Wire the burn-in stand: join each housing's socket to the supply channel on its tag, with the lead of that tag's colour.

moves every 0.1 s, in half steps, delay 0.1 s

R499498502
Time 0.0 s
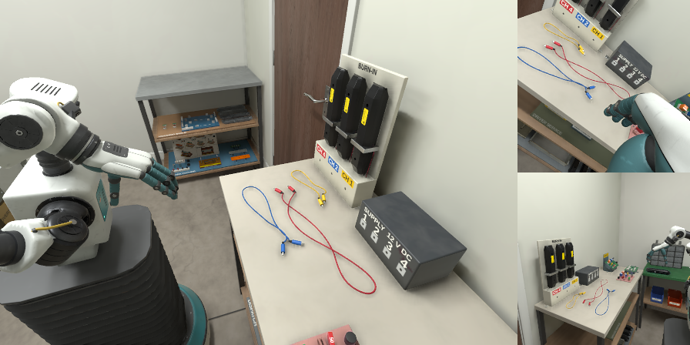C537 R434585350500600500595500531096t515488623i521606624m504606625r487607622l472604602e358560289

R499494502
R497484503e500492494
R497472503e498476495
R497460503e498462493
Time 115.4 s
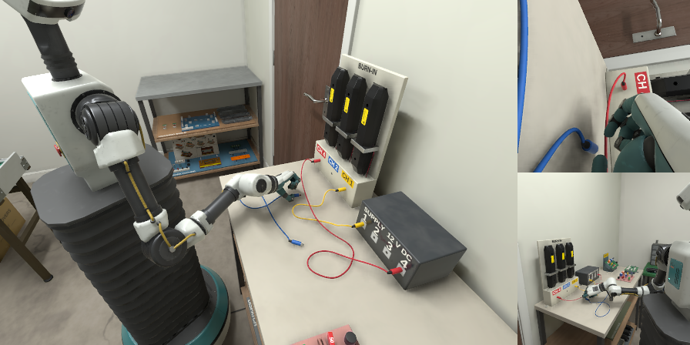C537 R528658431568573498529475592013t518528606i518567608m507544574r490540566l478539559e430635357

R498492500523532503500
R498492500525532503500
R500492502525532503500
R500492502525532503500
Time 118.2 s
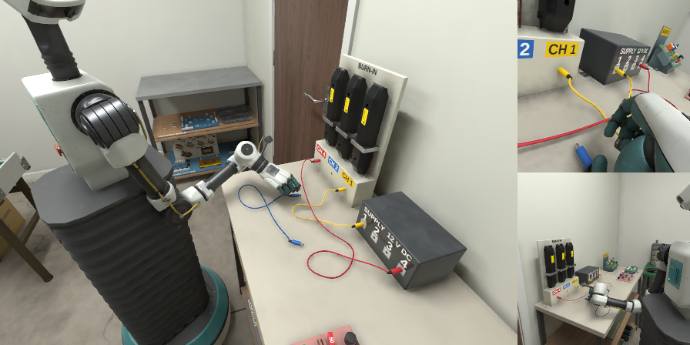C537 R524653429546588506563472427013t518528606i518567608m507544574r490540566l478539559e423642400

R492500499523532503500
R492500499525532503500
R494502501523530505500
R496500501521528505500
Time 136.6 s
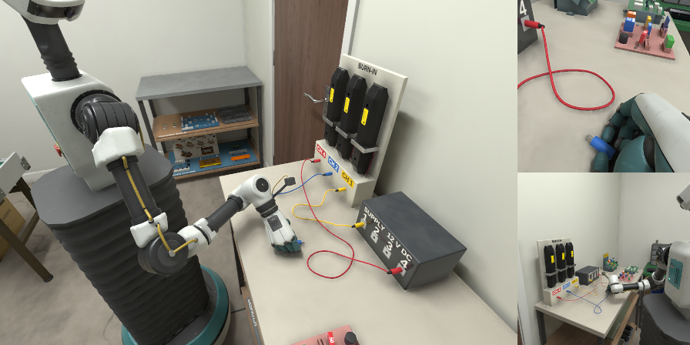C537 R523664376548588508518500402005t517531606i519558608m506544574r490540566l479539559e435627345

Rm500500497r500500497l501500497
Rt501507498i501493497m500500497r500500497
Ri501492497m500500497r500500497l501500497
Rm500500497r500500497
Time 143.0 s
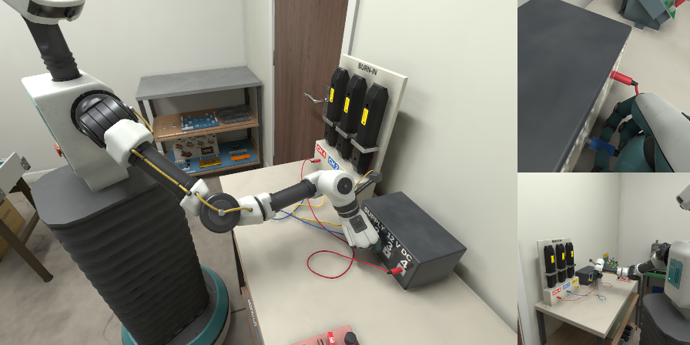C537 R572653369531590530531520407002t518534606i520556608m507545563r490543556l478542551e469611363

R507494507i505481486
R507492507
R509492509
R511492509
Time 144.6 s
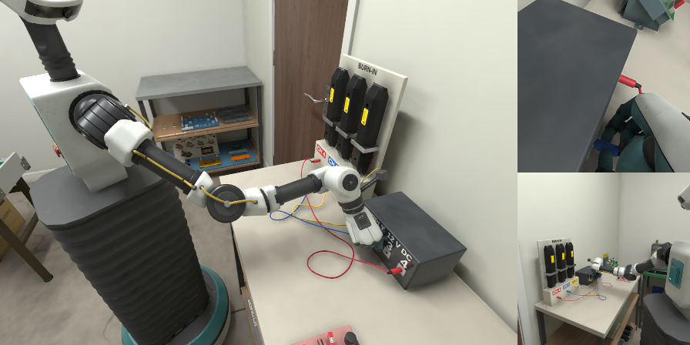C537 R575652370531591529529520406000t514536605i518557609m507545562r490543556l478542551e473610371

R512494517505494489500
R512492519
R514490518
R514490518
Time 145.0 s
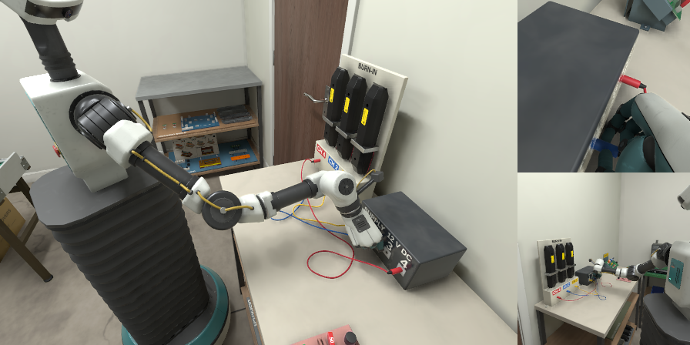C537 R575652370535588531532520407001t514536605i518558609m507545562r490543556l478542551e470612366

R514490518
hold
R514490518
hold
R508492515t506517490i505480487
R499494508t505516491i504481488
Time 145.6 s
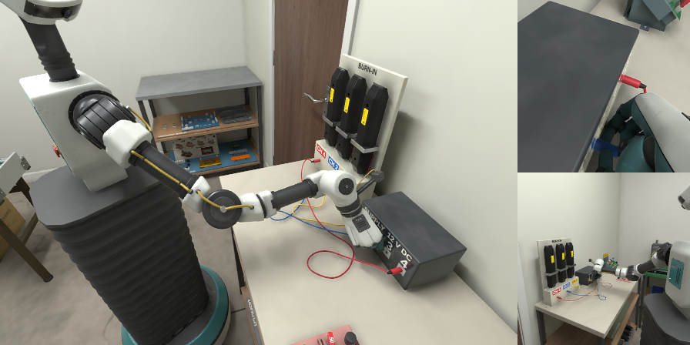C537 R576652370535588531532520407000t514536605i518558609m507545562r490543556l478542551e470612367

R492494503
R490494503t505515492i504482488
R492494503
hold
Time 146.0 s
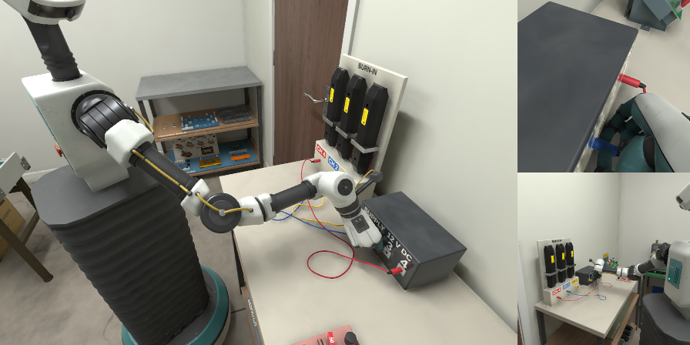C537 R575653370536588532533520408001t515536605i518558609m507545562r490543556l478542551e469612363

R495494505
hold
hold
R496496501
hold
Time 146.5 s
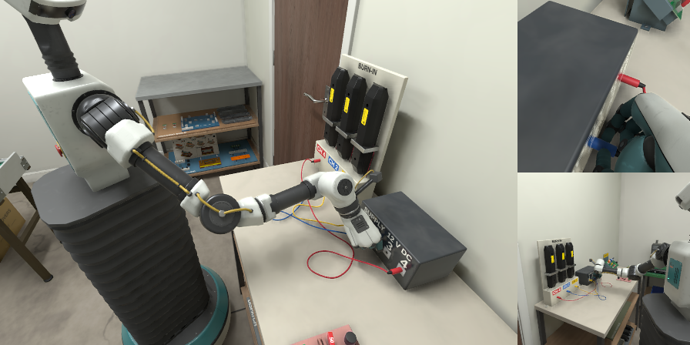C537 R575652370536588532533520408001t516536606i518557609m507545562r490543556l478542551e468612362

hold
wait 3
Rt502515492i504483489
hold
R496496501t501511495i502488493
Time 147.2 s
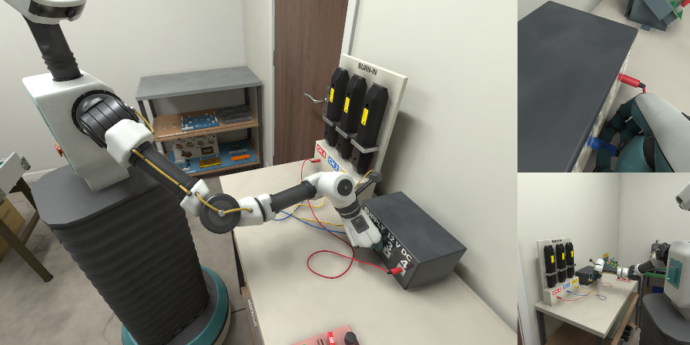C537 R575653370536588532533520408001t516535606i518557609m507545562r490543556l478542551e468612362

Rt501503498i501496498
Rt500499500i500501500
Rt501496502i500503500
Rt500494501i499506499m500500501
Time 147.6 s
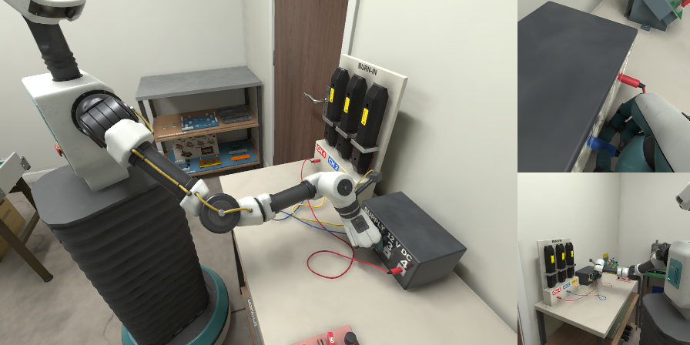C537 R575652370536588532533520408003t516534606i518559609m507545562r490543556l478542551e468612362

Rt501491501i499510499m500499505r500498504l500500503
Rt501495499i499507499m500499506r500499504l501498505
Rt501499499i500502499m500500506r500498507l501497504
Rm500500506l501498504
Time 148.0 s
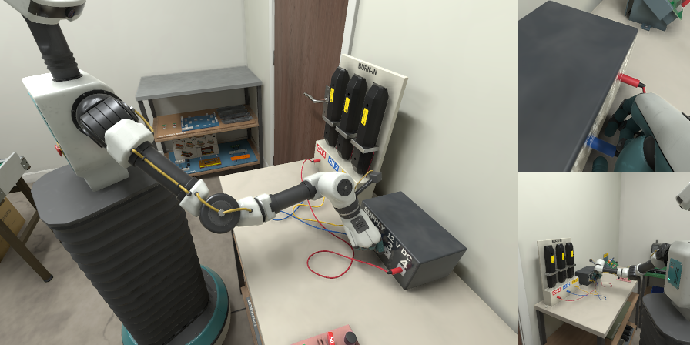C537 R575653370536588532533520408015t517526606i517568608m507544568r490541560l478540555e468612362

Rt500501500i500499500m500500505r500499505l500499504
Rm500499504r500500502l500500502
Rr500500502l500500502
hold
R494492499t499492502i499507500
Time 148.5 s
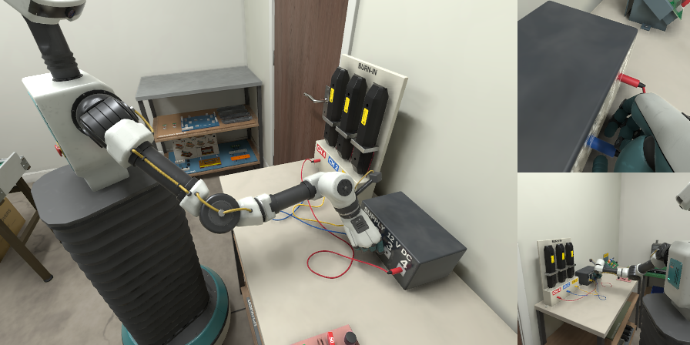C537 R575653370536588532533520408013t517528606i517567608m507543574r490540565l478539559e468612362

R484476498498500502500t499489501i499511500
R473458495499500504500t498490500
R465440492497500510500t499495499
R458430489496500517500
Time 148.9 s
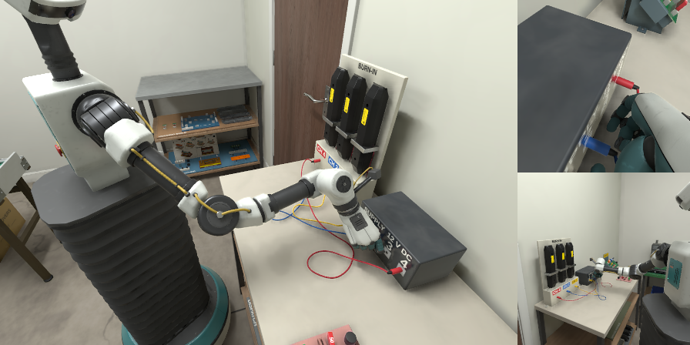C537 R572649370534588532533520408027t516518607i516576608m507543574r490540566l478539560e468610358

R459422491494500519500
R463418491495500521500
R467426492494498519500
R473436493496498517500
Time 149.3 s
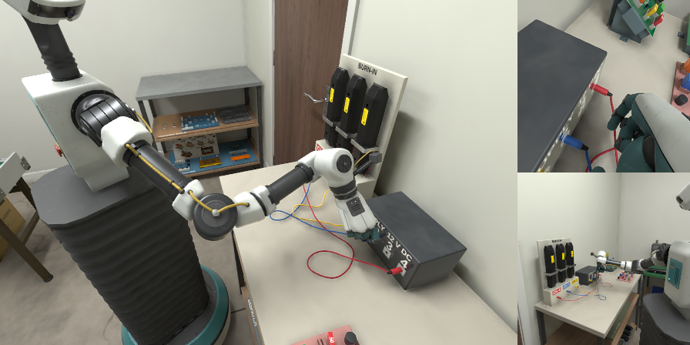C537 R564635367524593528530521407029t516516607i516578608m507543574r490540566l478539560e469602350

R477448497496500513500
R484460498497500510500
R490478499
R494490499
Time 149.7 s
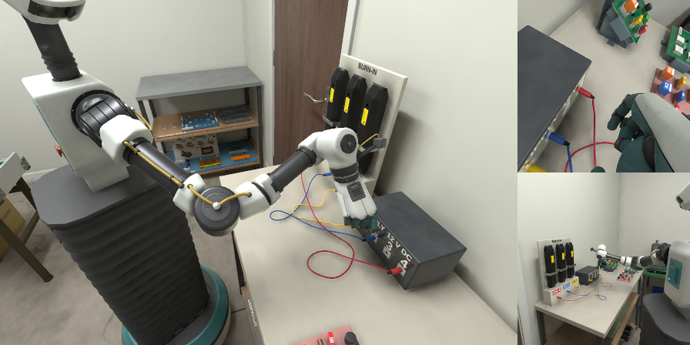C537 R560624366515595526529521407029t516516607i516578608m507543574r490540566l478539560e472596349

R496496501
hold
hold
hold
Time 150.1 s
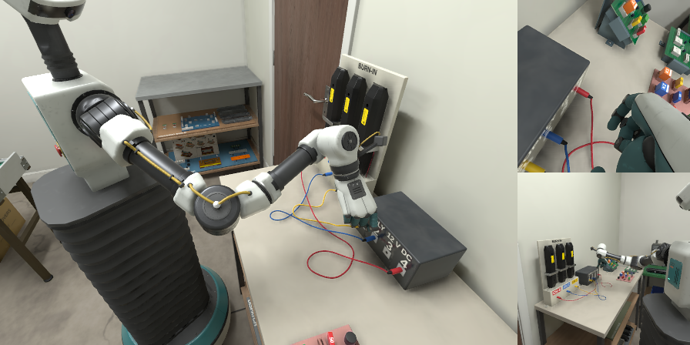C537 R559624366514596526529521407029t516516607i516578608m507543574r490540566l478539560e472596348

hold
hold
hold
hold
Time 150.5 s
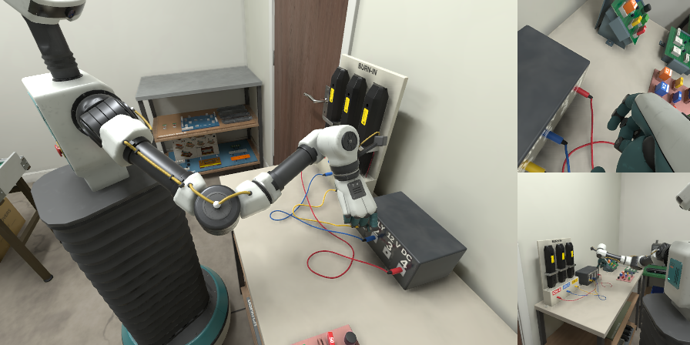C537 R559624366514596526529521407029t516516607i516578608m507543574r490540566l478539560e472596348

hold
hold
hold
hold
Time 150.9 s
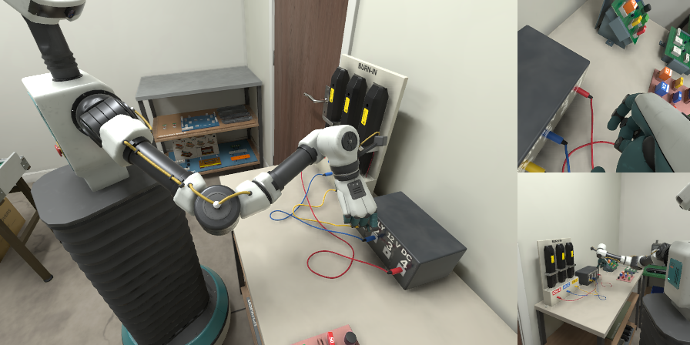C537 R559624366514596526529521407029t516516607i516578608m507543574r490540566l478539560e472596348

done
